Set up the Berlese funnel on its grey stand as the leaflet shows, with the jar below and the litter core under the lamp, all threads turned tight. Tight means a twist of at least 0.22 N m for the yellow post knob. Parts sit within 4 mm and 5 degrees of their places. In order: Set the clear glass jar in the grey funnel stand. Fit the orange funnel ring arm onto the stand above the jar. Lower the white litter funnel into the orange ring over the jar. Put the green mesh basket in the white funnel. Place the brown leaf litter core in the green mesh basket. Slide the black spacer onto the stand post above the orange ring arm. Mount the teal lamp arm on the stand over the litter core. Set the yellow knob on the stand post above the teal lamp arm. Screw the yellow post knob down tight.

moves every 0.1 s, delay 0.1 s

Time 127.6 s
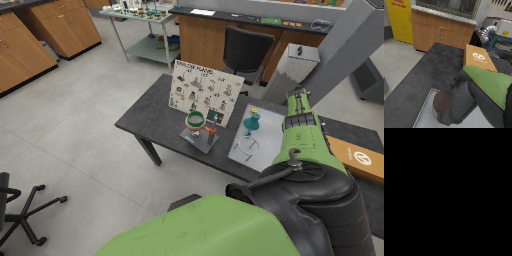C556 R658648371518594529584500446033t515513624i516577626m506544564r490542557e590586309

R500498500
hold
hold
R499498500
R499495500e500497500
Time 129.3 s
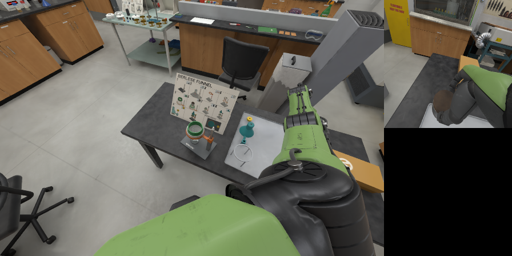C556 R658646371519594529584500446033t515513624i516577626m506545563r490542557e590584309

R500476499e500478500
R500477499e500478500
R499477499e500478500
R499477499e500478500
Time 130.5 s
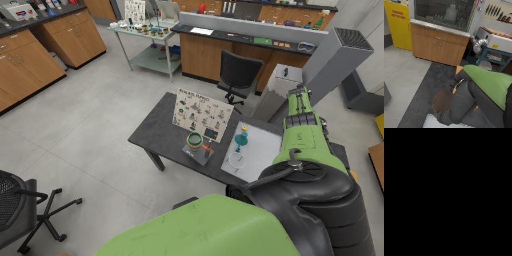C556 R658648371518594529584500446033t515513624i516577626m506545563r490542557e590586309

hold
hold
hold
R489501505500498500500
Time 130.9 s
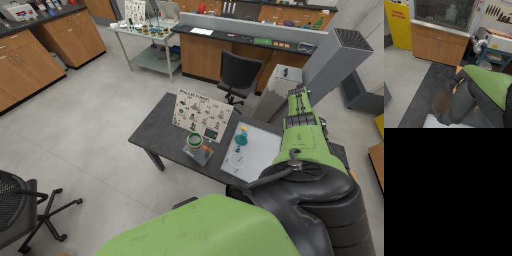C556 R658648372518594529584500446033t515513624i516577626m506545563r490542557e590586309

R476505511499496500500
R463508515499493499500
R456509517499491499500
R451510516499489500500
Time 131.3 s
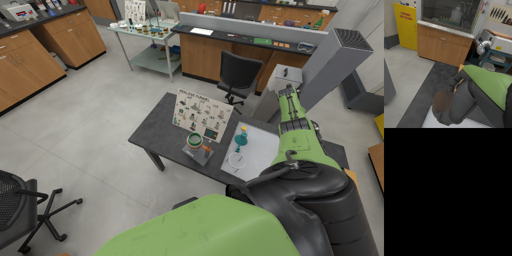C556 R641652378516594529590498456033t515513624i516577626m506545563r490542557e587594306

R449508514500487500500
R448507511500485500500
R447507508500483500500
R447506505500482501500
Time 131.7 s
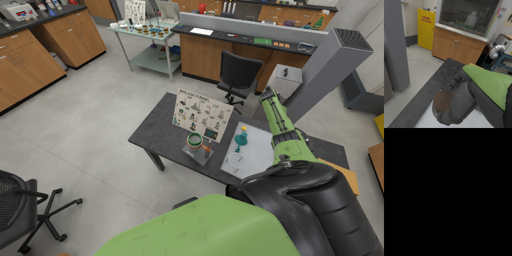C556 R618655382509594532598498478033t515513624i516577626m506545563r490542557e585603298

R448504503501482501500
R449503500501481501500
R450502496500481501500
R451501493499481501500
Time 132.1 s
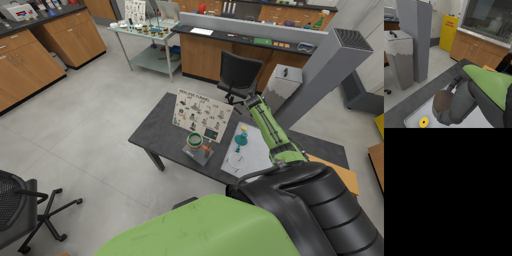C556 R599656381500594534600499503033t515513624i516577626m506545563r490542557e585610290

R453500492500481501500
R454500490500481501500
R456499488500481501500
R457498486500481501500
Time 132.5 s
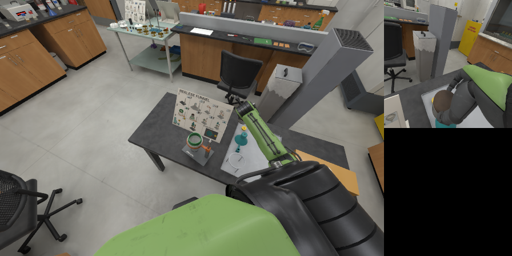C556 R579656376490594532595499531033t515513624i516577626m506545563r490542557e584615282

R457498485500481500500
R458498485500481500500
R458499485500481501500
R457500486500481501500
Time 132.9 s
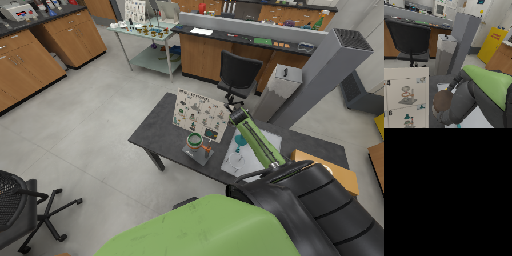C556 R559655368480594527580499560033t515513624i516577626m506545563r490542557e582619275

R456500487499481501500
R456500487499481500500
R455500487500481500500
R454501486500481501500
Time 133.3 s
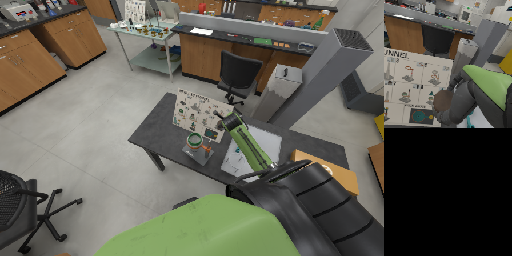C556 R542655363474594521562500578033t515513624i516577626m506545563r490542557e575625269

R452503486500482501500t502515498i501484497r500501499
R451504486500481501500
R451506486500481500500
R453508486500483500500
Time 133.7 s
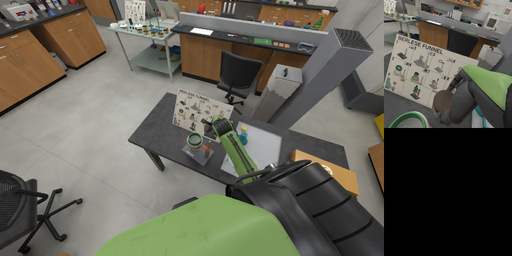C556 R521657357469594513538500592033t516513624i515577625m506545563r490543556e561631264

R457509487500485501500
R466508489500488500500
R476506492500491500500
R487504496
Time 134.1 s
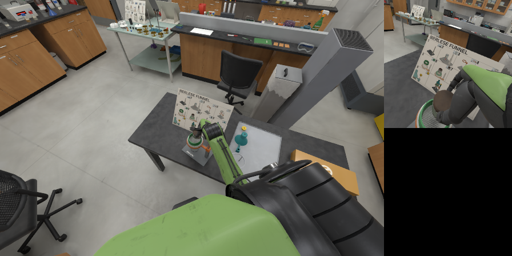C556 R506660352468594506519500598033t516512624i515577625m506545563r490543556e549634259

R495501499
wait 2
Rt500515498
hold
R500505499500499500500
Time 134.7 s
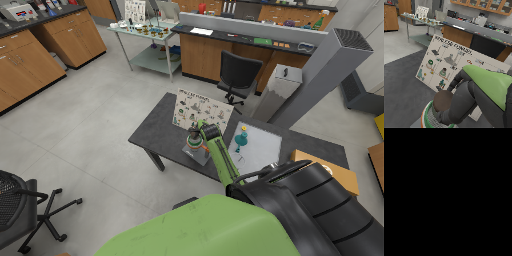C556 R506660352467594506519500598033t516512624i515577625m506545563r490543556e547634259

R500514500501498499500
R501519500
R500519500
R500516499
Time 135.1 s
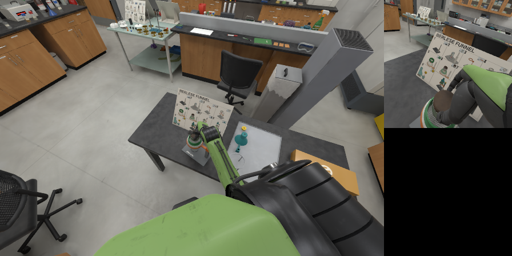C556 R506668352468594506517499599033t516512624i515577625m506545563r490543556e547634257

R500511499500500500500
R500508500
R500507500t499515498
R500505500
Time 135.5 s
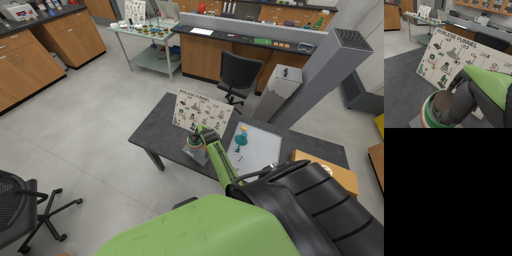C556 R506672352467594506517499599033t516512624i515577625m506545563r490543556e547634257

hold
hold
Rt500511499i501488498
Rt500504500i500496500
Rt500499500i500501500
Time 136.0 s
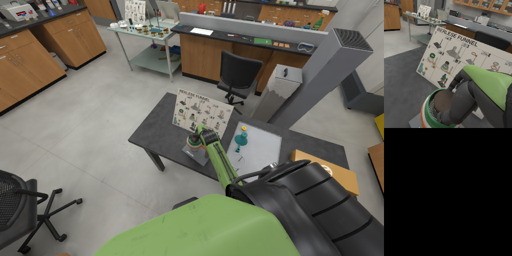C556 R506673352467594506517500599034t515512624i515577625m506545563r490543556e547634257

Rt500498500i500502500
Rt500497500i500503500
Rt500496500i500504500
Rt500495500i500508500m500499505r500498504
Rt500497500m500498507r500497506
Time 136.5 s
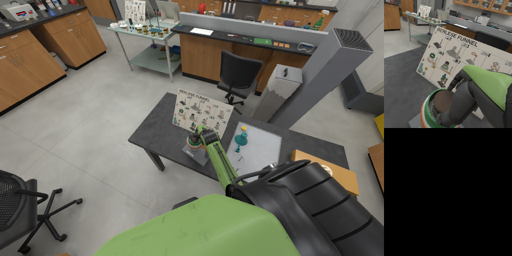C556 R506673352467594506517499599043t515507624i515585626m506544566r490542558e547634257

Ri500504500m500498507r500498507
Rm500500506r500499506
Rm500501504
Rt500501500m500501503r500500503
